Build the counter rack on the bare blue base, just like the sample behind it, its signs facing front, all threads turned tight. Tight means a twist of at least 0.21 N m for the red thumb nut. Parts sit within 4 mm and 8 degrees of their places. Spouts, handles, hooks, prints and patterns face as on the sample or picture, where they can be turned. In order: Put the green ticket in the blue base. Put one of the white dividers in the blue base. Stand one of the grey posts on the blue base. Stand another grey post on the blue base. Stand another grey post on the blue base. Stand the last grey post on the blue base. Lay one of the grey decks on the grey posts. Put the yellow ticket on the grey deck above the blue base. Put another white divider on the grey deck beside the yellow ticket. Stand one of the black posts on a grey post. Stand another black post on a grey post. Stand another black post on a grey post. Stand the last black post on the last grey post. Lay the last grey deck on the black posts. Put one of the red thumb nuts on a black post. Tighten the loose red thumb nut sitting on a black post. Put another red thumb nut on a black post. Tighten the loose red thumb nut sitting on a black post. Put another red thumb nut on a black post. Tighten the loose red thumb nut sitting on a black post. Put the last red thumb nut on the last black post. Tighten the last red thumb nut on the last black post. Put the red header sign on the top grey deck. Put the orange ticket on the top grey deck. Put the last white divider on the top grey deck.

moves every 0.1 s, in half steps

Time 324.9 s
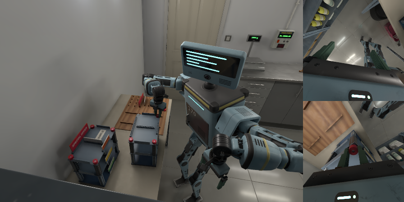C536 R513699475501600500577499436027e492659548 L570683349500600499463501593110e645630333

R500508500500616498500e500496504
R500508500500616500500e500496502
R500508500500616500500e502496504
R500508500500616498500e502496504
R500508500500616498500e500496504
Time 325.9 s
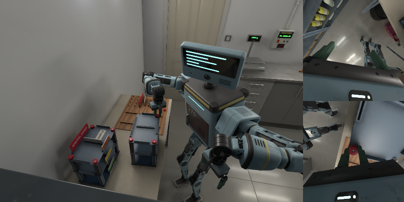C536 R512699475501600501407501462027e492654549 L570683349500600499462501593110e645630333

R500508498498616500500e502496504
R500508498498616500500e502494504
R500508498500616498500e500494502
R500508498500616498500e500496504
R500508498500616500500e500494504
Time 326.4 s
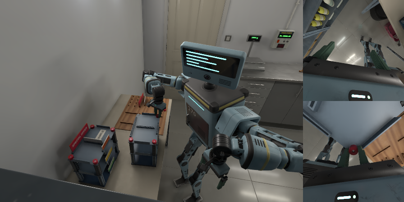C536 R513699475501600501431500572027e493652549 L570683349500600499462501593110e645630333

R500508500498616500500
R500508500498616500500
R500508498498616498500
R498508498500616498500e500494502
R498508498500612500500e500492502
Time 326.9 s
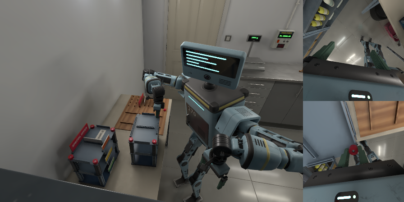C536 R513699475501600501531499595027e493649550 L570683349500600499462501593110e645630333

R500508500498590500500e502494504
R500508500498562500500
R500508500500538500500
R500508498500520500510
R498508500498510500506
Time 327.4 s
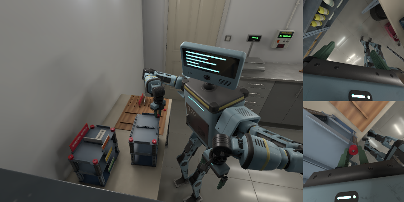C536 R513699475501600501574499567027e493648550 L570683349500600499462501593110e645630333

hold
R500500500500500500500
R502496498
R500482498
R500468500500496500500
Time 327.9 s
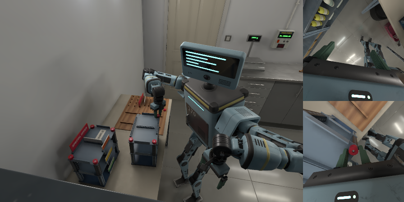C536 R512698475501600500576499565033e493648550 L570683349500600499462501593110e645630333

R500472500500476500500
R500486500500452500500
R500496500500424500500
R500500500500402500506e500508500
R500502500500392500500
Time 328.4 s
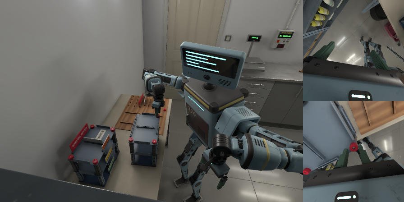C536 R513694475501600500530500595033e493647549 L570683349500600499463501593110e645630333

R500502500500390500500
R500502502500390500500
R498500500500390500500
R500500500500390500500e498508498
R500500500500388500500
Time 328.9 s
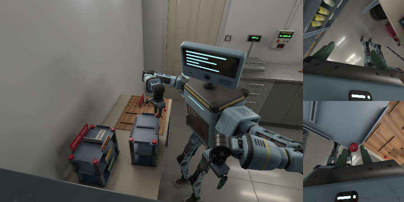C536 R512695475502600500433501574039e493651549 L570683349500600499462501593110e645630333

R500500500500388500500
R500500500500390500500
R500502500498390500500e500508500
R500502500498390500500
R500500500500390502500
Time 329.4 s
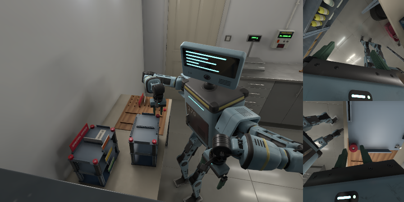C536 R512695475502600500402502479039e492654548 L570683349500600499462501593110e645630333

R500500500500388502500
R500500500500388500500
R500502500500394500500e500504500
R500504500500414500500e502486504
R500508500500438500500
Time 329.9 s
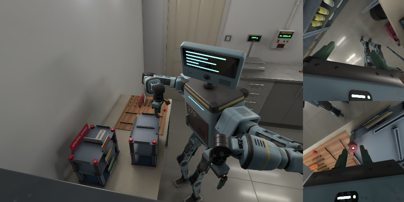C536 R512695475501600500463500407039e492655548 L570683349500600499463501593110e645630333

R500518500500466500500e502500504
R500526500
R500518500
R500508500500500500461
hold
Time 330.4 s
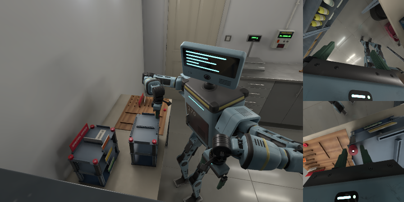C536 R513699475501600500477500403039e492657549 L570683349500600499463501593110e645630333

hold
hold
hold
hold
R500504500
R500508500500504500500
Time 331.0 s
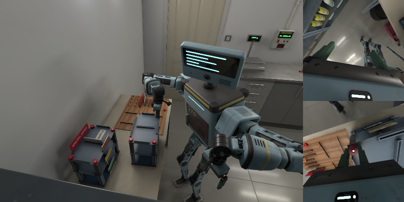C536 R513699475501600500477500403026e492657549 L570683349500600499462501593110e645630333

R500508500500522500500
R500508500500544500500
R500508500500572498500
R500508500500592498500
R500508500500600500500e500492502
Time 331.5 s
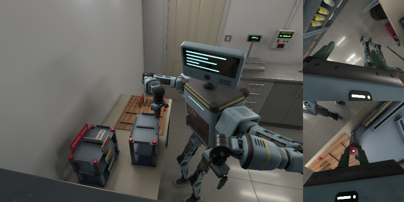C536 R512699475501600500433501426026e492656549 L570683349500600499463501593110e645630333

R500508500500604500500e500490502
R500508500500604498500e500494502
R500508500500604498500e502496502
R500508500500604498500e502496502
R500508500500600498500
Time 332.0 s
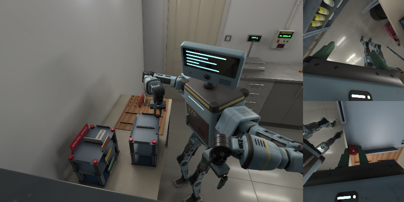C536 R512699475501600500400501504026e493653549 L570683349500600499463501593110e645630333

R500508500500586498500
R500508500500570500500
R500508500500554500500
R500508500500542498500
R500508500500538498500
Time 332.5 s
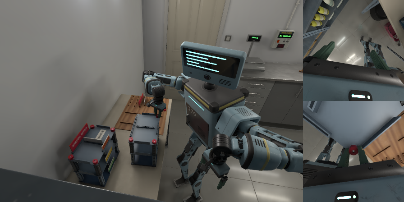C536 R512699475501600500424500565026e493653549 L570683349500600499462501593110e645630333

R500508500500538498500
R500508500500538498500
R500508500500538498500e502494502
R500508500500538500500
R500508500500536500500
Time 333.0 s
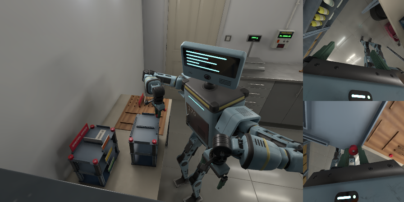C536 R513699475501600500454500589026e493651549 L570683349500600499463501593110e645630333

R500508500500528500500
R500508500500518498500
R500508500500514498500
R500508500500514500500
R500508500498512500500
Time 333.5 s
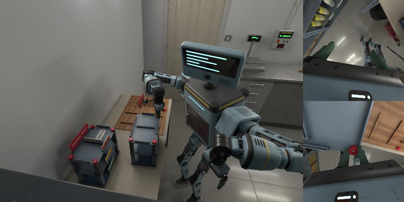C536 R513699475501600500471500596026e493651550 L570683349500600499462501593110e645630333

R500508500500512500500
R500508500500514500500
R500508500500514498500
R500508500500512498500
R500500500500500500500
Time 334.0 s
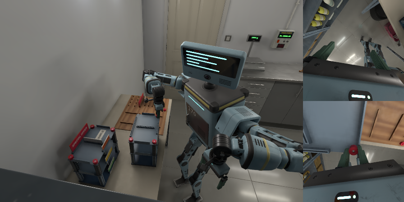C536 R513699475501600500481500598026e493651550 L570683349500600499462501593110e645630333

hold
hold
hold
hold
R500502500500508500500
R500504500500516500500
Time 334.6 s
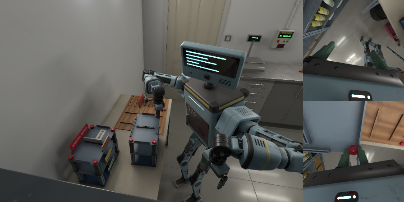C536 R513699475501600500482500598026e493651550 L570683349500600499462501593110e645630333

R500504500500516500500
R500504500500512500500
R500504500500508500500
hold
hold
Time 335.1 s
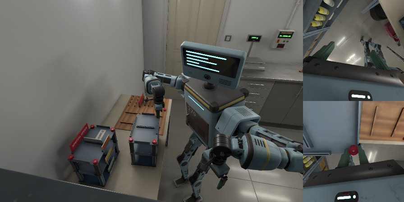C536 R512699475501600500491500600026e493651550 L570683349500600499463501593110e645630333

R500504500500510500500
R500504500500518500500
R500504500500516500500
R500504500500510498500
R500504500500506498500
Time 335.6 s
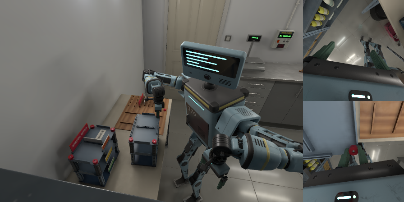C536 R512699475501600500501500600025e493651550 L570683349500600499463501593110e645630333

hold
hold
R500504500500510500500
R500504500500520500500
R500504500500518500500
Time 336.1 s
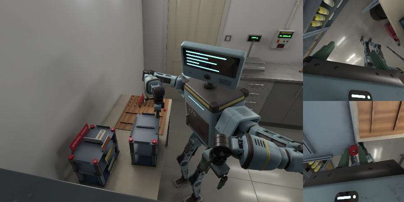C536 R512699475501600500507500600025e493651550 L570683349500600499462501593110e645630333

R500504500500514500500
hold
hold
R500504500500506500500
R500504500500510500500
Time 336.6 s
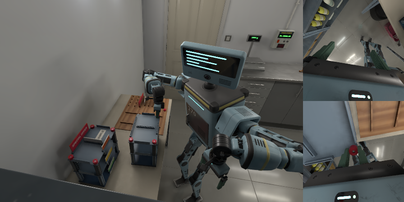C536 R512699475501600500516500599025e493651550 L570683349500600499462501593110e645630333

hold
hold
R500500500500500500500
hold
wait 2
R500500500500500500510
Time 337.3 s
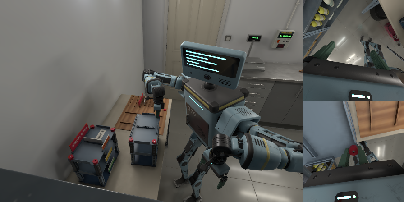C536 R512699475501600500518500598025e493651550 L570683349500600499462501593110e645630333

R500500500500500500508
hold
hold
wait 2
R500492500500502500500
R500484500
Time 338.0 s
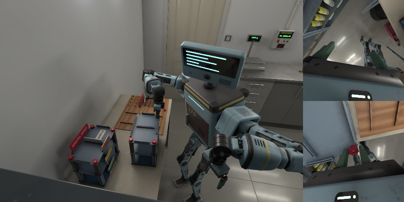C536 R512699475501600500518499598033e493650550 L570683349500600499462501593110e645630333

R496474504
R488466514500500500506
R471470532500496500500
R453482553500488498500
R441494571500478498500
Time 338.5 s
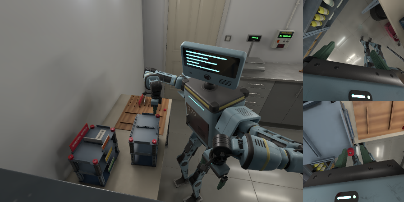C536 R506692482501600500515500599039e496649558 L570683349500600499463501593110e645630333

R437504585500468500500
R448518597500458502500
R462532607500452502500
R476544612502452500500
R488550612502452500500
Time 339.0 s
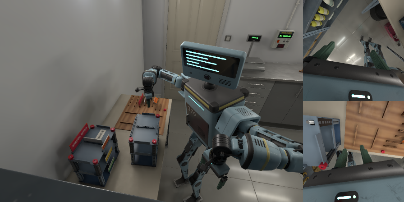C536 R494698509501600500476501597039e513656583 L570683349500600499463501593110e645630333

R498552610500452500500
R504554610500454500500
R510558608502454500500
R514560606502454502500
R522562604500452502500e605496542
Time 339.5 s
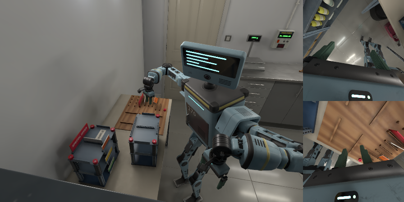C536 R495714539501600500437501578039e540657601 L570683349500600499462501593110e645630333

R532564600500452500500e605496534
R545566589500450500500e596492522
R559568581502448500500e594484516
R575566563500448500500e592480511
R589564545500452500500e586476503
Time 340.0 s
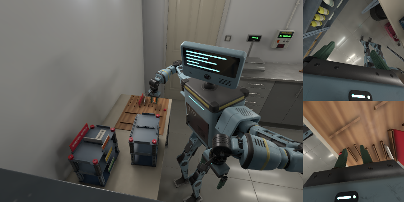C536 R509732562501600500409501541039e567654607 L570683349500600499463501593110e645630333

R596560526500458500500e578474499
R594556516500466500500e564476495
R578546511500478500500e544480493
R560538507500488500500e530488494
R536528503
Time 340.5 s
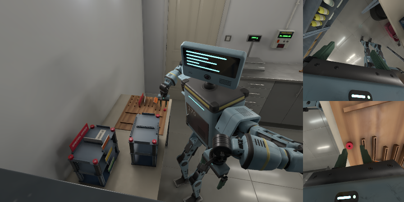C536 R532746567501600500401501515039e583648606 L570683349500600499462501593110e645630333

R518520502
R506510502
hold
hold
hold
hold
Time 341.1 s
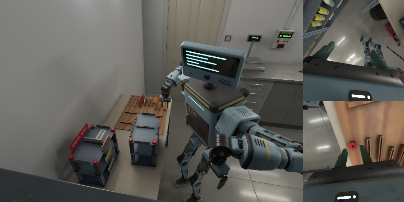C536 R534748568501600500401501514039e583648606 L570683349500600499463501593110e645630333

R500508500502502500500
R502520500502504500500
R502530498500504500500
R500536500
R500530500
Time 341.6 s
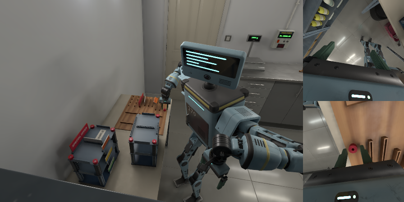C536 R535755568501600500401501517039e579650607 L570683349500600499462501593110e645630333

R500520500
R500510500
hold
R500500500
hold
R500500500500502500461
hold
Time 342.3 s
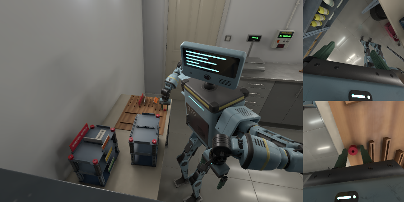C536 R535757568501600501402501518032e577651607 L570683349500600499462501593110e645630333

hold
hold
hold
hold
R500490500e512500500
R498476500e520496498
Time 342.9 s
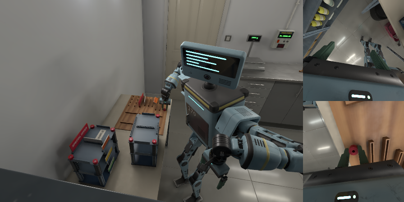C536 R535756567501600501402501517027e578652607 L570683349500600499463501593110e645630333

R488460500e520488498
R476448498500496500500e514486498
R452436497500484500500e496490500
R428430497500468498500e472498502
R410434493500448498500e448506503
